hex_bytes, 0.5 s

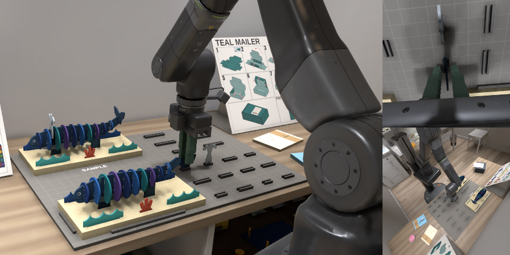R 28 444 988, 0 100 0, 57 0 -82, 15. Base. Camera 487, 3 35 94, 100 -9 0

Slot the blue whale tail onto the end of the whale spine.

7FE804809800800800FF0800800800
